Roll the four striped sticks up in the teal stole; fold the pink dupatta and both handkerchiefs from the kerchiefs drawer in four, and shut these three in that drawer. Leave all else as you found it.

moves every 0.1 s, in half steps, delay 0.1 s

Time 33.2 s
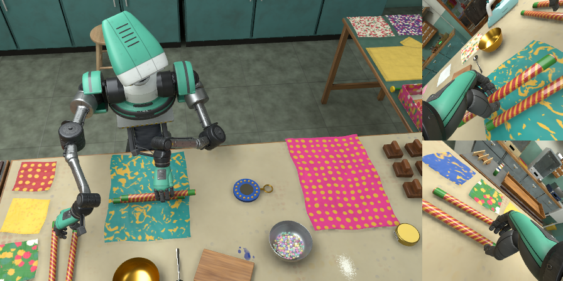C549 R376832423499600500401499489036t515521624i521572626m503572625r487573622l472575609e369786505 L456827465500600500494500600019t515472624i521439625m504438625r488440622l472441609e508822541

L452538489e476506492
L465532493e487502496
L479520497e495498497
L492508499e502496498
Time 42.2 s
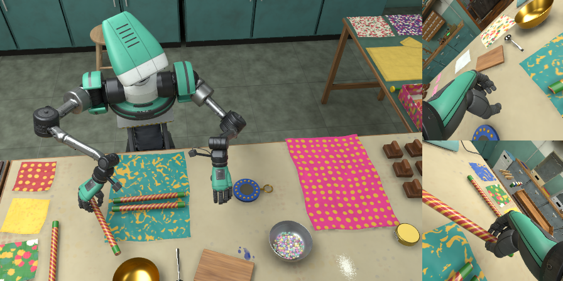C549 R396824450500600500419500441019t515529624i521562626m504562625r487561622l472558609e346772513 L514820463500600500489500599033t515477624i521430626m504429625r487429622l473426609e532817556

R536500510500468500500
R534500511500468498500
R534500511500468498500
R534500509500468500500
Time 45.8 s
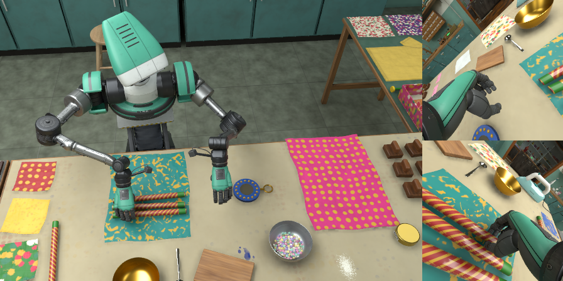C549 R428843453500600500513500401019t515529624i521562626m505562625r487561622l472558609e346782510 L514820463500600500489500599033t515477624i521430626m504429625r487429622l473426609e532817556

hold
R498498502
R499498504500498500500
R499498504500494500500
R499498506500492500500t500525491m500495498r501495498
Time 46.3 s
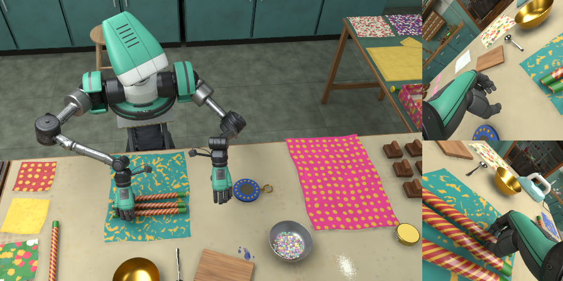C549 R428843454500600500514500401019t515529624i521562626m505562625r487561622l472558609e345782511 L514820463500600500489500599033t515477624i521430626m504429625r487429622l473426609e532817556

R499498506500490500500
R499498506500490500500
R499500506500490500500
R499500506500490500500
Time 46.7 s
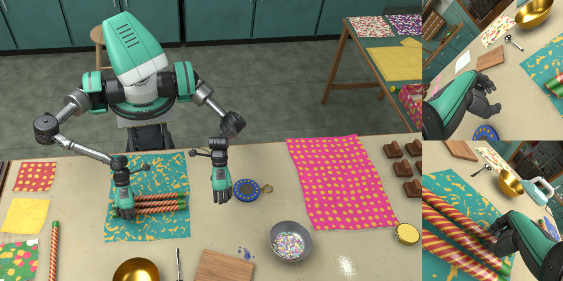C549 R427843455500600500521500402019t515529624i521562626m504562625r488561622l472558609e343782511 L514820463500600500489500599033t515477624i521430626m504429625r487429622l473426609e532817556

R499498506
R501498504500496500500
hold
hold
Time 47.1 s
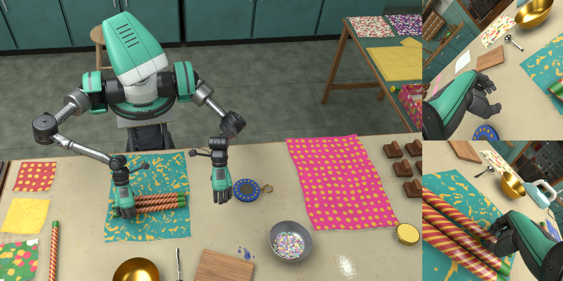C549 R427843456500600500525500403019t515529624i521562626m504562625r488561622l472558609e342782512 L514820463500600500489500599033t515477624i521430626m504429625r487429622l473426609e532817556

R500500500500502500500
R500500500500506500500
R500500498500510500500
R500498498500512500500
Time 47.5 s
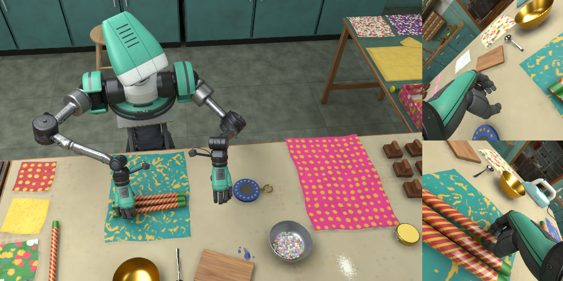C549 R427843456500600500522500402019t515529624i521562626m504562625r488561622l472558609e342782512 L514820463500600500489500599033t515477624i521430626m504429625r487429622l473426609e532817556

R500498498500510500500
R500500498500506500500
R500500500500504500500
hold
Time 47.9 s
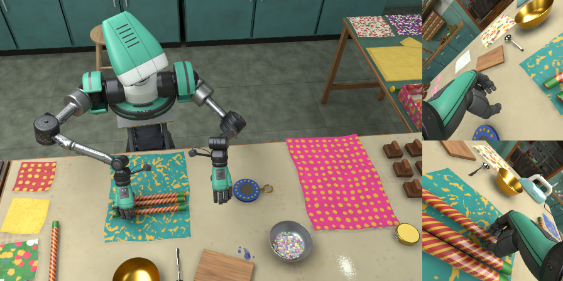C549 R427843455500600500516500401019t515529624i521562626m504562625r488561622l472558609e344782511 L514820463500600500489500599033t515477624i521430626m504429625r487429622l473426609e532817556

hold
Rt500519494i499488496m500496498r500497499
Rt500506499i500496499m500499500r500499500
Rt500499500i500501500m500501500r500501500l500501500
Rt500499500i500501500m500501500r500501500l500502500
Rt500499500i500502500m500502500r500502500l500503500
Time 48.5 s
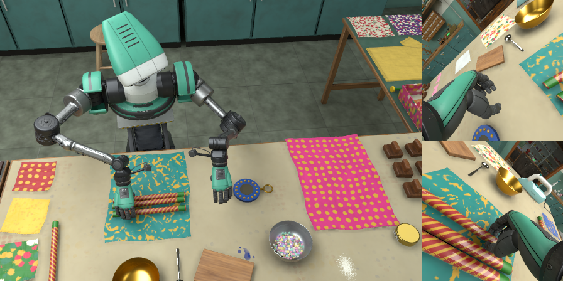C549 R427843455500600500515500401021t515527625i521563626m504563626r488562622l472558609e344782511 L514820463500600500489500599033t515477624i521430626m504429625r487429622l473426609e532817556

Rt500498500i500502500m500503500r500503500l500503500
Rt500495500i500507500m500505500r500507500l500507500
Rt500494499i500507499m500506499r500507500l501509500
Rt500497500i500504500m500504500l500509500
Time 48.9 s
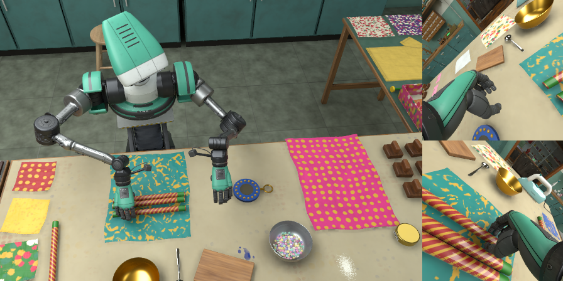C549 R427843455500600500515500401027t515525625i521567626m504567626r488566622l472562609e344782511 L514820463500600500489500599033t515477624i521430626m504429625r487429622l473426609e532817556

Ri500501500l500507500
hold
Ri500499499
hold
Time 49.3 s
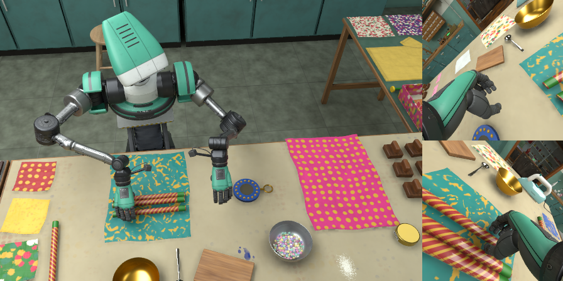C549 R427843455500600500515500401033t515522624i521570625m504571626r488571622l472573609e344782511 L514820463500600500489500599033t515477624i521430626m504429625r487429622l473426609e532817556

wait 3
R500486500t500496500i500504501m500503500r500503500l500504500
R500472500t500495500
R496452499500502500500t500497500i500503500
R489442496500508500500t500501500
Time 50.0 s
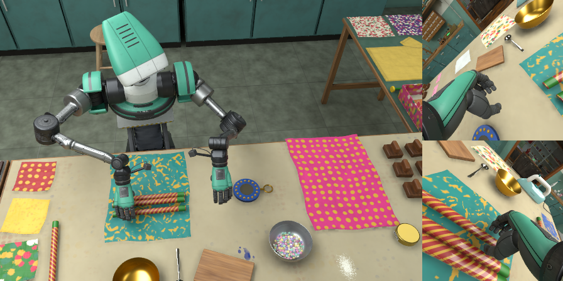C549 R427840455500600500515500401039t515519625i521573626m504573626r488573622l472576610e344781511 L514820462500600500489500599033t515477624i521430626m504429625r487429622l473426609e532817556

R476448488500518500500
R460462480500528500500
R454474477500532500500
R454480477500534500500
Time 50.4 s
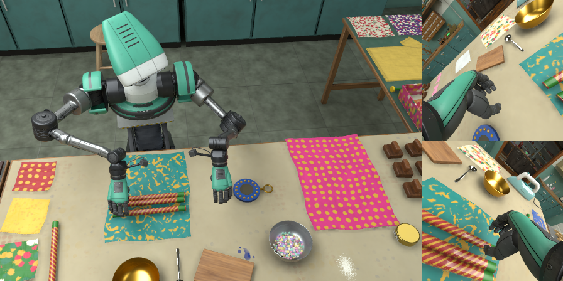C549 R422830453500600500503500400039t515520625i521574625m504574626r488574622l472577609e343777512 L514820463500600500489500599033t515477624i521430626m504429625r487429622l473426609e532817556

R454486477500534502500
R454490477500532502500
R452494475500532500500
R452496475500532500500
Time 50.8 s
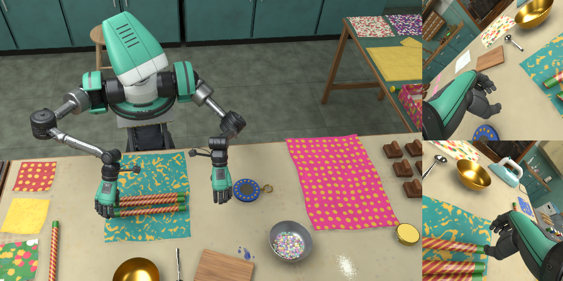C549 R412827448500600500478500402039t515520625i521574625m504574626r488574622l472577609e342776513 L514820463500600500489500599033t515477624i521430626m504429625r487429622l473426609e532817556

R452498475500532500500
R452498475500534502500
R449500474500534502500e506494499
R449500474498532500500
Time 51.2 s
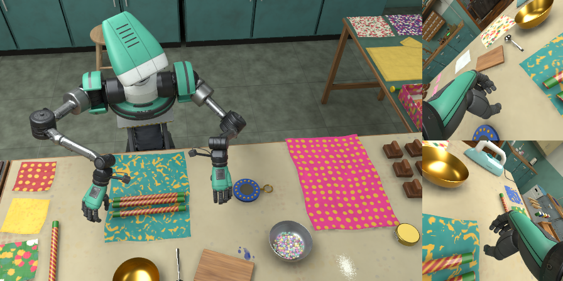C549 R401826443500600500454500411039t515520625i521574625m504574626r488574622l472577609e341777513 L514820463500600500489500599033t515477624i521430626m504429625r487429622l473426609e532817556

R449500474498532500500
R447502474500532500500
R449500474500532500500
R447502474500534500500
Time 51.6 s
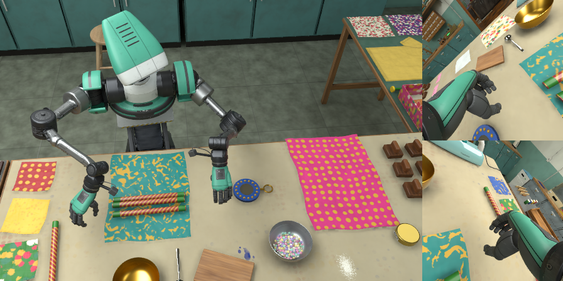C549 R390826437500600500434500425039t515520625i521574625m504574626r488574622l472577609e342776513 L514820463500600500489500599033t515477624i521430626m504429625r487429622l473426609e532816556

R447502472500534502500
R447502472500532502500
R447502470500532500500
R443502471500532500500
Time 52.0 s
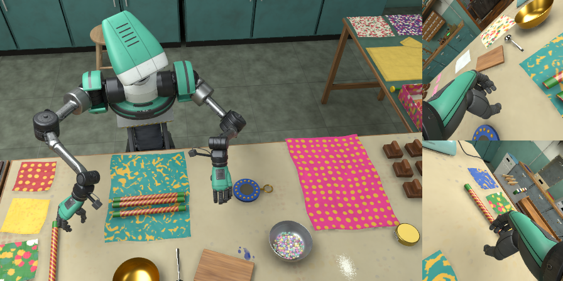C549 R378827431500600500418500443039t515520625i521574625m504574626r488574622l472577609e345777512 L514820463500600500489500599033t515477624i521430626m504429625r487429622l473426609e532816556

R442506469498532500500
R440512467498532500500
R442522465498532500500
R446534466500528502500
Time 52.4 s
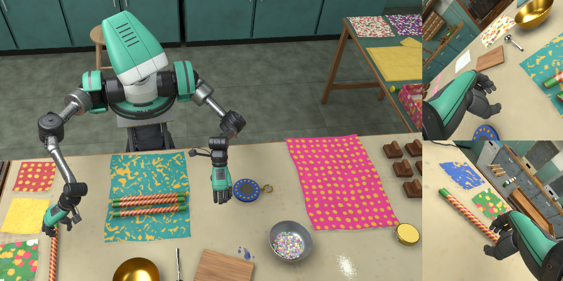C549 R366829424500600500406500465039t515520625i521574625m504574626r488574622l472577609e350780509 L514820463500600500489500599033t515477624i521430626m504429625r487429622l473426609e532816556

R464548475500518502500
R484556486498508500500
R497548492
R500534498
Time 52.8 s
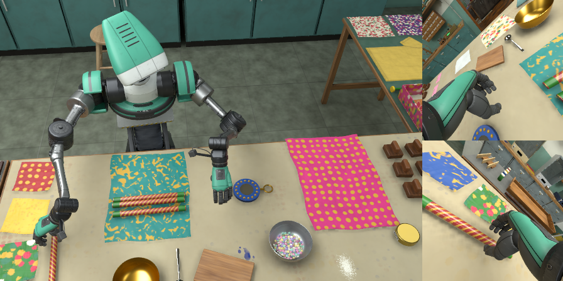C549 R357839419500600501402500479039t515520625i521574625m504574626r488574622l472577609e358786507 L514820462500600500489500599033t515477624i521430626m504429625r487429622l473426609e532816556

R500518500
hold
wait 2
Rt500506500i500494500m500494500r500493499l500495500
Rt500512500i500489500m500488500r500488499l500490500
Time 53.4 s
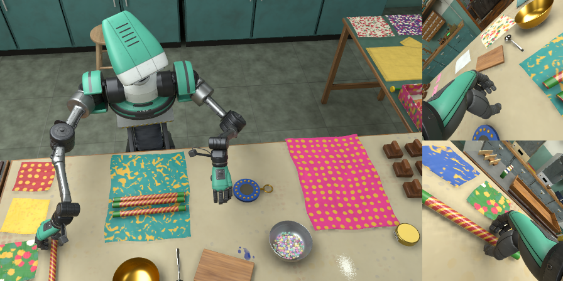C549 R357844419500600500402500479039t515520625i521574625m504574626r488574622l472577609e358788506 L514820463500600500489500599033t515477624i521430626m504429625r487429622l473426609e532816556

Rt500512500i500488500m500487500r500487500l500489500
Rt500503499i500498499m500498499r500495500l501492500
Rt501512496i500496498m500498498l501495500
Rt503525491i499491497m500496497r500496499
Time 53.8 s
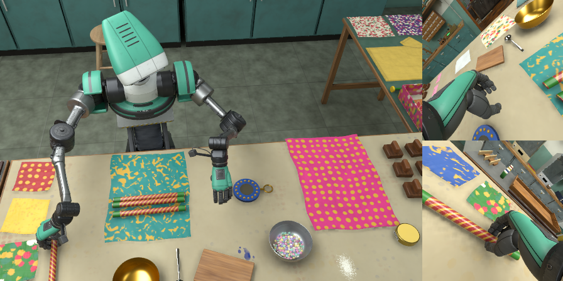C549 R357843419500600500402500479022t515527625i521564626m504564626r488563622l472565610e358788506 L514820463500600500489500599033t515477624i521430626m504429625r487429622l473426609e532816556

Rt503530488i499486496m500493497r500495498
Rt503527489i499485495m500492497
Rt502527489i500483494m501490496r501495498l500498500
Ri500482494r501496499
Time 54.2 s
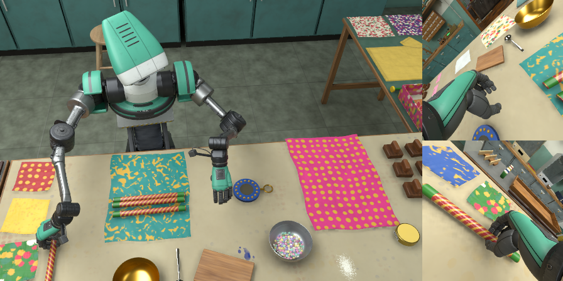C549 R357844419500600500402500479018t516532623i521565625m504564625r487562621l473563610e358788506 L514820463500600500489500599033t515477624i521430626m504429625r487429622l473426609e532816556

hold
Rm500491497r500497499
hold
hold
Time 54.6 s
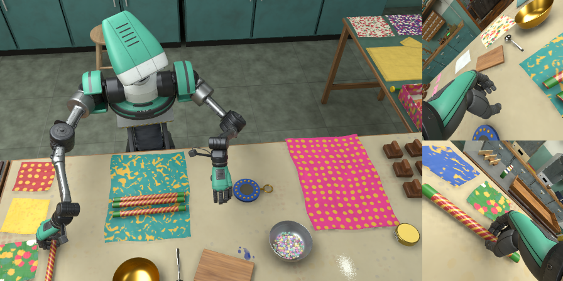C549 R357844419500600500402500479018t517531624i522565625m504564625r487561621l473561610e358788506 L514820463500600500489500599033t515477624i521430626m504429625r487429622l473426609e532816556

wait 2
R500486502
R501472506t500527489
R504454514
R512444522500498500500
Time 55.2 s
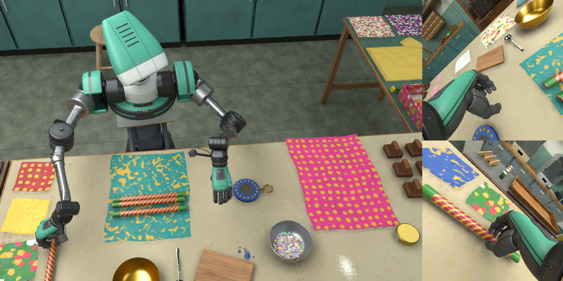C549 R357841419500600500402500479018t516531624i522565625m504564625r487561621l473561610e357787507 L514820462500600500489500599033t515477624i521430626m504429625r487429622l473426609e532816556

R524444537500492500500
R536454547500486500500
R545464552500482500500
R549472553502480500500
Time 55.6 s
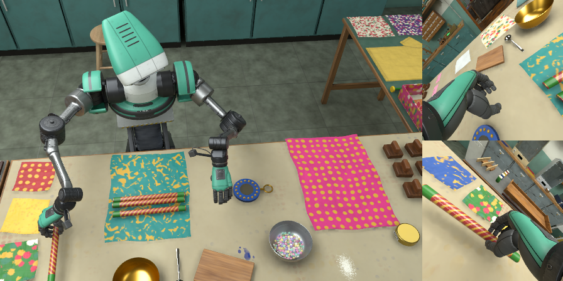C549 R362830426500600500404500474018t516531624i522565625m504564625r487561621l473561610e349780510 L514820463500600500489500599033t515477624i521430626m504429625r487429622l473426609e532816556

R553480554502478500500
R555484554502474500500
R557488552502472500500t499527489
R557490550502470500500
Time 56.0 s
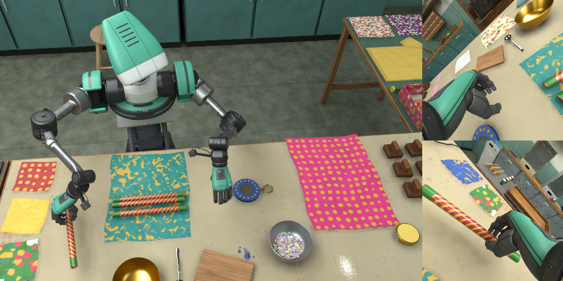C549 R374825437499600500409499458018t516531624i522565625m504564625r487561621l473561610e341777513 L514820462500600500489500599033t515477624i521430626m504429625r487429622l473426609e532816556

R556492548500468500500e483488511
R554494546500466498500e485486510
R551496542502466500500e489492508
R551494539502468500500
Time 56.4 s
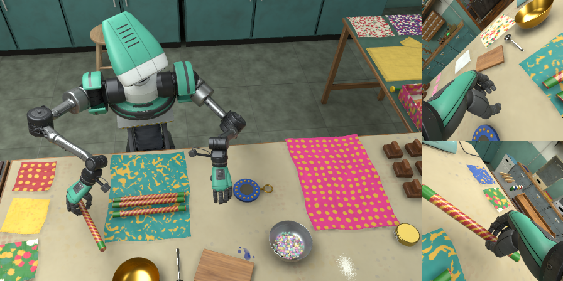C549 R386824447499600499422499437018t515531624i522564625m504564625r487562621l473561610e338775515 L514821463500600500489500599033t515477624i521430626m504429625r487429622l473426609e532817556

R550496537500468500500
R550496535500466498500
R549496531502466498500
R549498529502468500500
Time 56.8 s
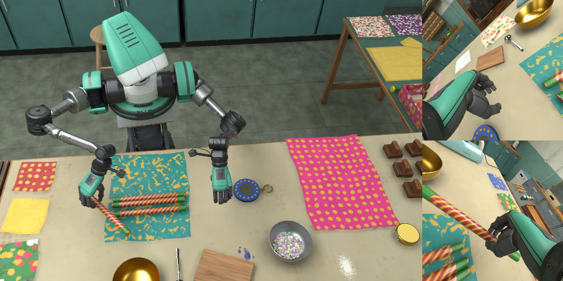C549 R397823455499600500440499420018t515531624i522564625m504564625r487562621l473561610e337774516 L514820463500600500489500599033t515477624i521430626m504429625r487429622l473426609e532816556

R549500527500468500500
R551502526500466500500
R548502525500466500500
R546502521500468498500
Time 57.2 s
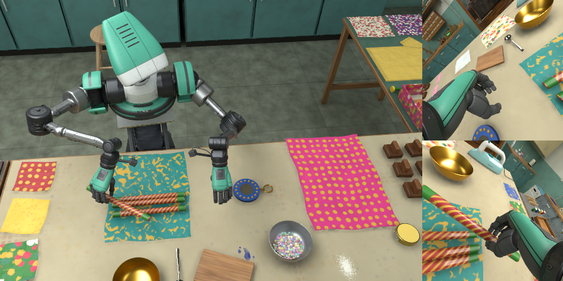C549 R408823461499600500462500408018t515531624i522564625m504564625r487562621l473561610e338774516 L514820463500600500489500599033t515477624i521430626m504429625r487429622l473426609e532816556

R548504521500468498500
R548506521500468500500
R550506520500468500500
R548508521500468498500
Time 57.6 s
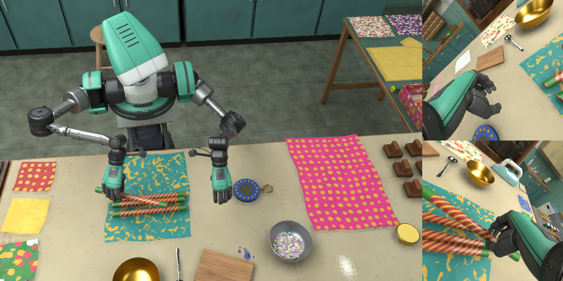C549 R419824465499600500485500401018t515531624i522564625m504564625r487562621l473561610e340774514 L514820463500600500489500599033t515477624i521430626m504429625r487429622l473426609e532816556

R546520521500468498500e513504494
R544532519500472500500e513508492
R533532515500480500500e509512493
R522526509500486498500e503512495
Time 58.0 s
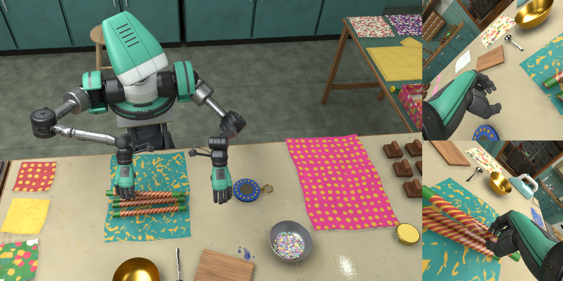C549 R429828469499600500508500400018t515531624i522564625m504564625r487562621l473561610e343775513 L514820463500600500489500599033t515477624i521430626m504429625r487429622l473426609e532816556

R511510504t499527489r501496499e502500500
hold
R498498502
hold
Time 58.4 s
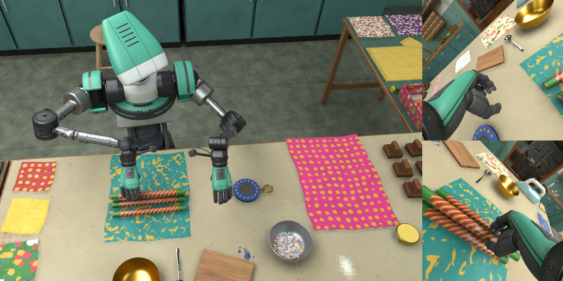C549 R432832470500600499515500401018t515531624i522564625m504564626r488562621l473561610e344776512 L514820462500600500489500599033t515477624i521430626m504429625r487429622l473426609e532816556

hold
R502500500500498500500
R502504500
R502510502500498500500
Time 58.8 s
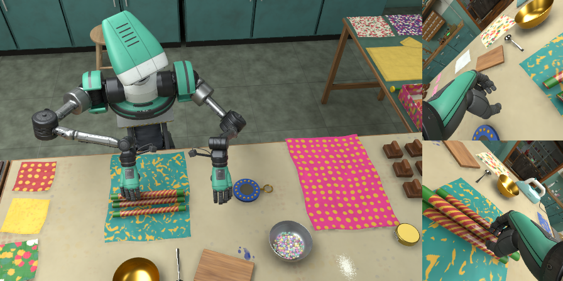C549 R432832470500600500515500401018t515531624i522564625m504564626r488562621l473561610e344776512 L514820462500600500489500599033t515477624i521430626m504429625r487429622l473426609e532816556

R502512502500496500500
R502514502
R502514502
R502514502
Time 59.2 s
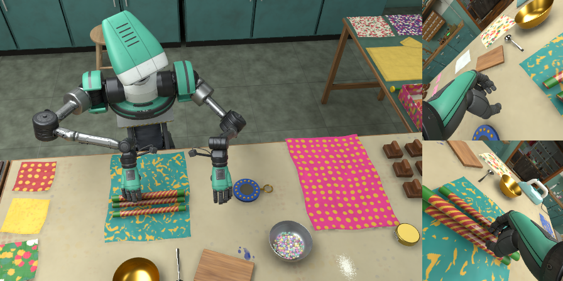C549 R432835470500600500517500401018t515531624i522564625m504564626r488562621l473561610e344777512 L514820462500600500489500599033t515477624i521430626m504429625r487429622l473426609e532816556

R500514500
R498510500
R498506500
R500504500
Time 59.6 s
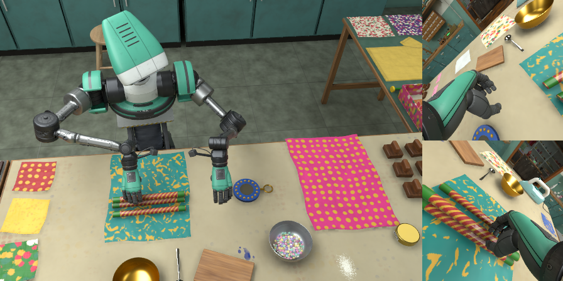C549 R433838471500600500517500401018t515531624i522564625m504564626r488562621l473561610e344779512 L514820463500600500489500599033t515477624i521430626m504429625r487429622l473426609e532816556

hold
hold
Rt499520493i499487496m500493497
Rt499507498i500496499m500498499r500499500
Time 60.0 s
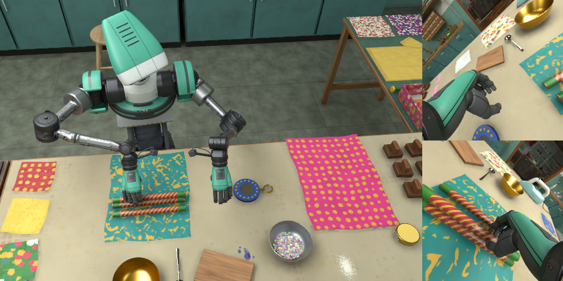C549 R433838470500600499517500401018t515531624i522564625m504564626r488562621l473561610e345779511 L514820463500600500489500599033t515477624i521430626m504429625r487429622l473426609e532816556

Rt500499500i500501500m500501500r500501500l500501500
Ri500502500m500502500r500502500l500502500
Rt500499500i500502500m500502500r500503500l500503500
Rt500499500i500502500m500503500r500502500l500503500
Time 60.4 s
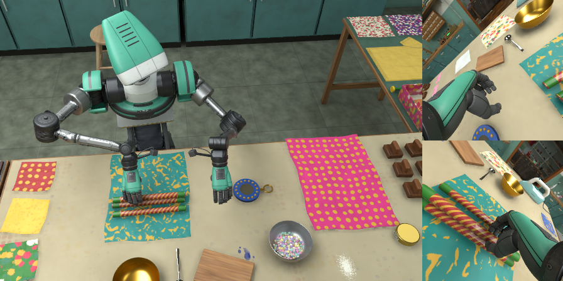C549 R433838470500600500517500401023t515529624i521566625m504566626r488564621l473562610e345779511 L514820463500600500489500599033t515477624i521430626m504429625r487429622l473426609e532816556

Rt500494500i500505500m500505500r500507500l500507500
Rt500493500m500505500r500507500l500509500
Rt500495500l500508500
hold
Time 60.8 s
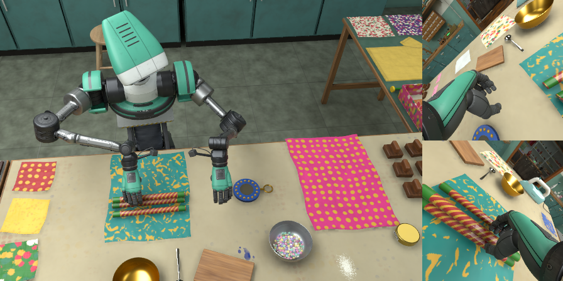C549 R433838470500600500517500401033t515523624i521571625m504571626r488571621l473571610e345779511 L514820463500600500489500599033t515477624i521430626m504429625r487429622l473426609e532816556

hold
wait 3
R500490502
R500480502
R500468500
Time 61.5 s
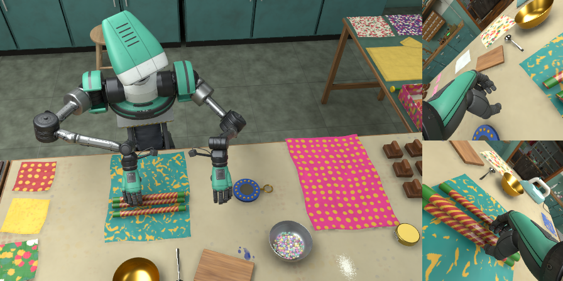C549 R433838471500600500517500401035t515522624i521572625m504572626r488572621l473573610e345779511 L514820462500600500489500599033t515477624i521430626m504429625r487429622l473426609e532816556

R498460498
R493458491
R487462480500502500500
R481472469
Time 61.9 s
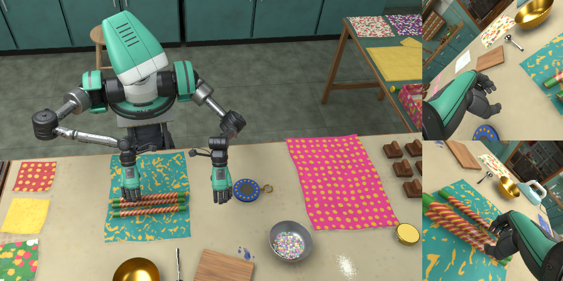C549 R432830470500600500517500401035t515522624i521572625m504572626r488572621l473573610e344776512 L514820463500600500489500599033t515477624i521430626m504429625r487429622l473426609e532816556

R477484459500504500500
R477490457500504500500
R477492457500504500500
R477494457500504500500
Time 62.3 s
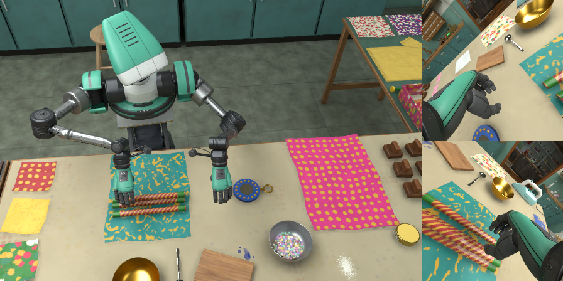C549 R427826462500600500515500401035t515522624i521572625m504572626r488572621l473573610e342776513 L514820463500600500489500599033t515477624i521430626m504429625r487429622l473426609e532816556

R478498461500504500500
R483498470500504500500
R489498480
R494498491
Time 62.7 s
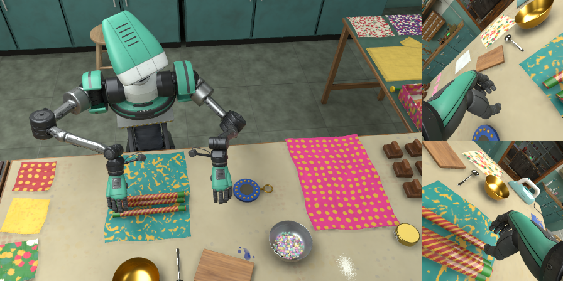C549 R423825453500600501512501401035t515522624i521572625m504572626r488572621l473573610e341776513 L514820463500600500489500599033t515477624i521430626m504429625r487429622l473426609e532816556

hold
hold
R500500500
Rt500497500i500503500m500503500r500503500l500504500 L498500500t500503500i500497500m500497500r500497500l500498500
R499500496498500500500t500495500i500505500m500505500r500506500l500506500 L491500495t500506500i500494500m500494500r500494500l500494500
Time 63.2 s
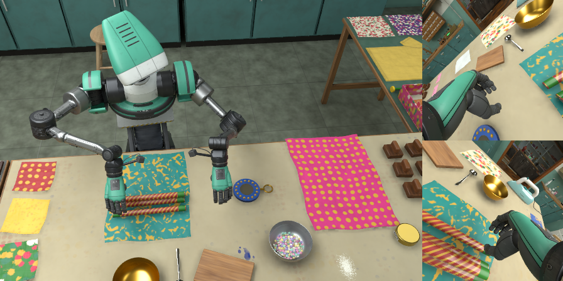C549 R422825452500600500511500401035t515522624i521572625m504572626r488572621l473574610e341776513 L514820463500600500489500599033t515477624i521430626m504429625r487429622l473426609e532816556

R498500488 L480502489i500494500
R497502480 L464506479498500500500
R496502472498500498500 L453508473
R493504469 L447512470498500498500
